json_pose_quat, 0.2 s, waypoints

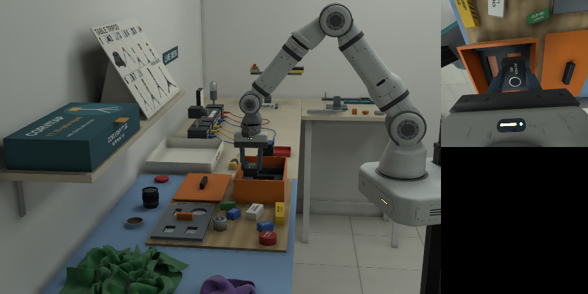R 523 -167 123, 0 0 -100, 95 -32 0, 45. Base. Camera 922 1564 743, -16 -94 -29, -98 17 -2
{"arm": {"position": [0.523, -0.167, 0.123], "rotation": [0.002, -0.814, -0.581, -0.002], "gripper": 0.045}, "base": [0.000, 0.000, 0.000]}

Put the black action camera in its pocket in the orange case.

{"arm": {"position": [0.520, -0.176, 0.087], "rotation": [0.001, -0.813, -0.582, 0.000], "gripper": 0.035}}
